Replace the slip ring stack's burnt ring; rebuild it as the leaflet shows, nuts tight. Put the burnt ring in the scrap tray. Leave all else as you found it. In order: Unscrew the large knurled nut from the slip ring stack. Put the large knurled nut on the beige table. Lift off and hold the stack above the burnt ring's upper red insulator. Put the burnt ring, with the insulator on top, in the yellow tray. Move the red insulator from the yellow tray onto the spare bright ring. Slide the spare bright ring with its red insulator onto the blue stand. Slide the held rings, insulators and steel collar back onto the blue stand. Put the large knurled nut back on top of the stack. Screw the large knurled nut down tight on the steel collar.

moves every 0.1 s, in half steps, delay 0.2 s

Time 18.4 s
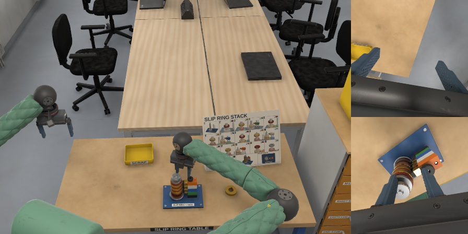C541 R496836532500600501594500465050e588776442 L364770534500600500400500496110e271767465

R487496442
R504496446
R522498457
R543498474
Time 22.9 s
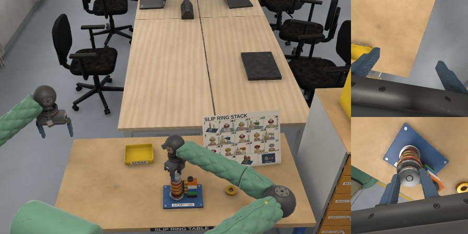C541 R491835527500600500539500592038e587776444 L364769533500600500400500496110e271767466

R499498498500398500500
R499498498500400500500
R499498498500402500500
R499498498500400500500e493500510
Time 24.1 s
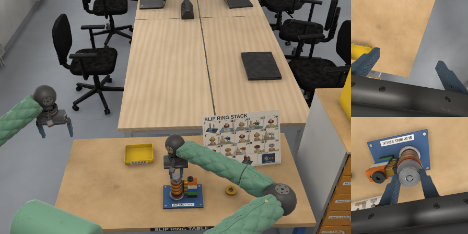C541 R492835527500600500404500472038e587773444 L364769533500600500400500496110e271767466

R499492498502478499500
hold
R499492498
hold
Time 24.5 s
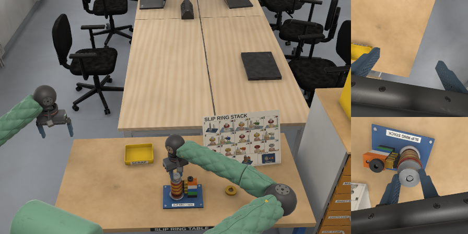C541 R492835527500600500410500457037e587773444 L364769533500600500400500496110e271767466

hold
hold
R497484499 L509502496497498499469e510490508
R499472498 L526510495496494500500e511472510
R505452496500506500500e492500510 L550522495493488499500e521452517
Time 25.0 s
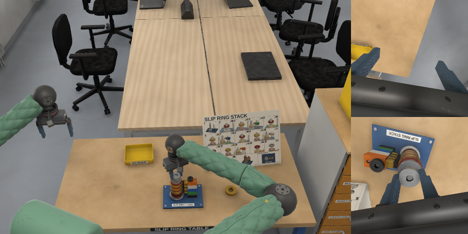C541 R492834527500600500410500457037e587773444 L365770533500600499400500495110e272766466

R512440492500514500500e499478503 L573532491488482497500e535440524
R525440488500530500500 L594540490483478497500e549426530
R541450484500544500500 L605546489482474495500e564442539
R554466479500558500500 L610548491482472495500e574486547
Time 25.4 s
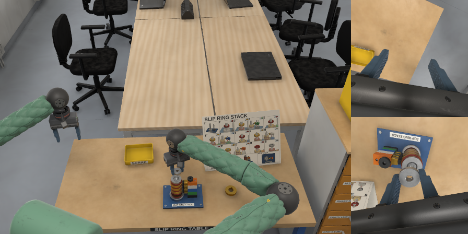C541 R496822526500600500404500473037e589768441 L384779532502599488402500480079e277751470

R560476477500566500500 L612550490481474493500e581526553
R563482478500568500500 L610550491481474491500e580540549
R563486478500568500500 L612550491481474491500
R564498475499568498500 L611550489482474490500
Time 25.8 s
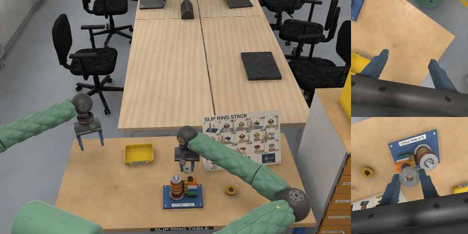C541 R510818521500600500403500523037e596766430 L409790531510596475408499460079e293752479

R564514475499568498500 L610546490484474490500
R562536476500568500500 L610546491483474488500e579552534
R560554477500566500500e505506482 L609546492485474487500e579562528
R560570477500566500500e516518462 L609548494485474487500e579576523
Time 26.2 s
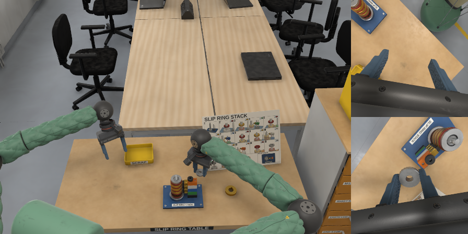C541 R525824517500600500427500569037e602766418 L434801529523591465418499443079e309762487

R560582477503566501500e514524463 L614550494485474487500e582574520
R560586477502562499500 L614544494487474486500e577562515
R557586476500562500500 L611546493488474483500e576564512
R548572480500554500500 L610546496488474483500e577558509
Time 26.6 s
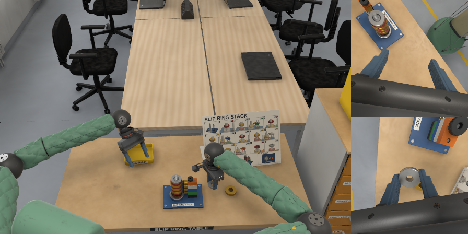C541 R538843512500600500469500595037e606769407 L460813528539584461431499428079e324775491

R539560484502544499500 L614548494490472483500
R525540488502530499500 L602540497491476484500
R516522491500518500500 L587534498493480485500
R506506495500510500500 L561524499497484488500
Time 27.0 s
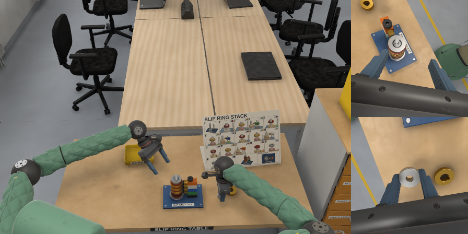C541 R546855509500600500497500600037e607771402 L482822528553576463444499417079e338787492

L534514498498490492500
L514504498
hold
L497496499500498500500
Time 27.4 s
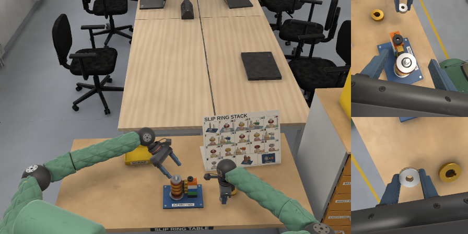C541 R547856509500600500502500600037e608771401 L492826528560572465450500413079e344793492

R499496498
hold
hold
hold
L497494497
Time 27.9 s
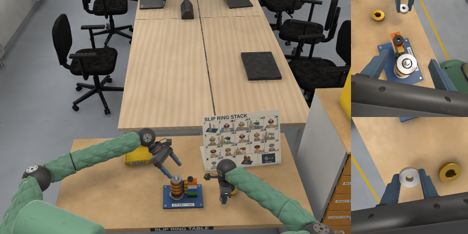C541 R547857509500600500502500600037e608771401 L492826528560572466451500413079e344793492

L494492496
hold
hold
L498496496
hold
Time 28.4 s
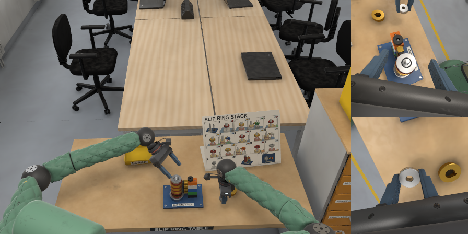C541 R547856509500600500502500600037e608771401 L491826528560572466451500413079e343793492

L498498496
R497504499 L497504497e516502501
R497516499 L497514497
R497534499 L497530499
R500552500 L499548498
R500554500 L499564498
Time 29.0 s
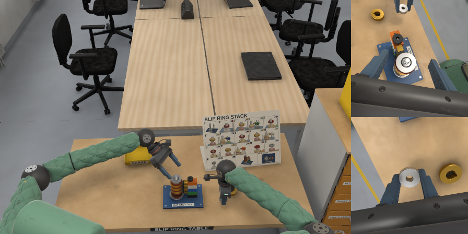C541 R547860509500600500502500600037e607772402 L491829527560572466451500413079e343794491

R499548498 L498574496
R498534496 L498574496e519540489
R498520496 L497572497e522538490
R498506496 L497558497e522536490
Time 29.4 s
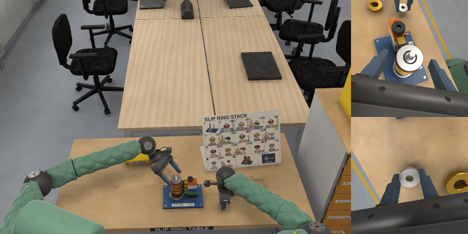C541 R547873509500600500502500600037e606775405 L491846528560572466451499413079e344803489

L498546496e523530492
R497496499 L497528499
L497518497
L498508496
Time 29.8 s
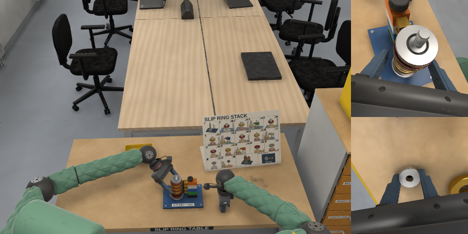C541 R547874509500600500502500600037e606776405 L491856528560572466451500413079e345808487

L499500498
hold
R499496498500500500514 L499496498500500500463
R499496498500500500512
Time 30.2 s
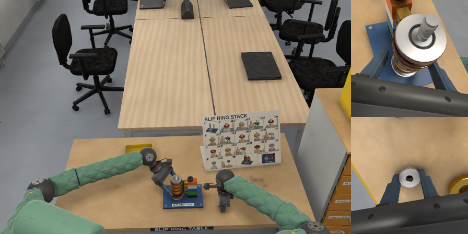C541 R547874509500600500502500600037e606776405 L491859528560572466451500413079e345809487

hold
hold
hold
hold
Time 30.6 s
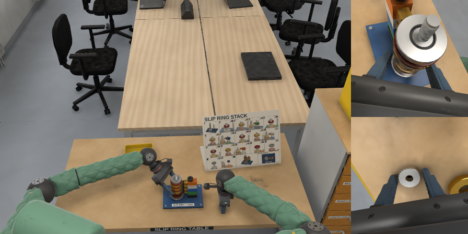C541 R547874509500600500502500600049e606776405 L491859528560572466451499413056e345809487

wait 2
L497486497
L497472497
R497484497 L499450498
R497468497500500500526 L498434496
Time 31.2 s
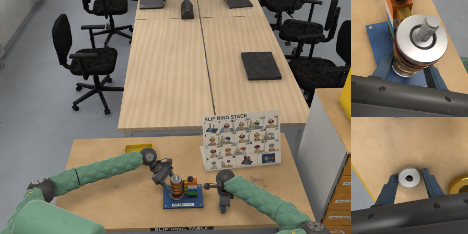C541 R547874510500600500502500600049e606776405 L491856528560572466451499413056e345808487

R495444498500506500500 L497430497
R487426500501516502500 L497428497e511470510
R469416505501540506500 L497430499e511468510
R453410513503564512500 L499430498
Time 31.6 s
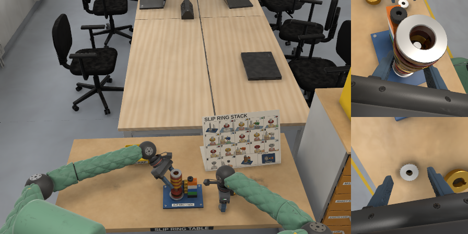C541 R546863510499600500508500600075e607773403 L491844527560572466451499413056e344801489

R444408517506578513500 L496426500
R441412520507586515500e496486520 L493428499
R439418521510588513500 L487432495
R441424520511586510500 L477438493
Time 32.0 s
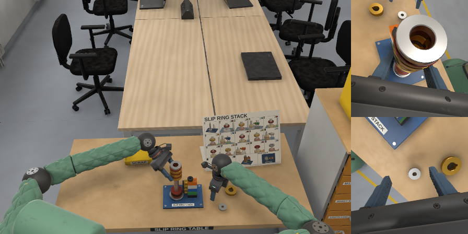C541 R533842514490599509567500574075e607770404 L490828527560572466451499413056e343794491

R442436518513584509500 L456454489
R446444520514584507500 L433474484e451496494
R447456520515584504500 L415488482e432504487
R449466519516582501500 L404492478e425512481
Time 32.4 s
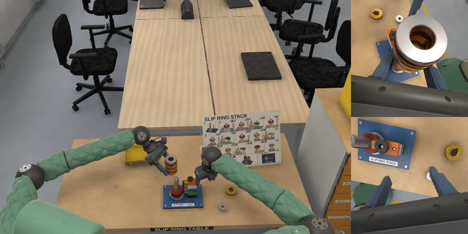C541 R521829519496597524598500518075e606769408 L479821525560572466451500413056e333790491

R451474518516582497500 L398496474e419516476
R453480517515584495500 L394498476e417514472
R452486515515586493500 L393498477e415510468
R451492514514590492500 L389496474e413510463
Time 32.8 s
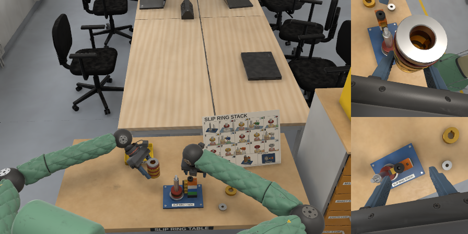C541 R512824523513594532593499463075e600770422 L460822521560572466451500413056e312791485

R450496512512592488500 L386496473e412514457
R449500508510592484500 L384498472e412510452
R450504505509584485500e415512612 L386498473e418506451
R455508503505576487500e420482598 L389498474e419506447
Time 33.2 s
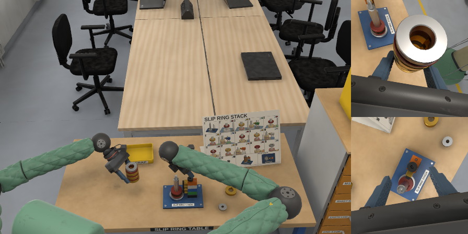C541 R501824526541589522548500412075e586773446 L436823515560572466451500413056e291792475

R466504502501560488500e432462577 L399496476e428506449
R478500499500540491500e450462554 L416496479e442506456
R488500497500522496500e467474533 L435496483e458504466
L459496488e478502481
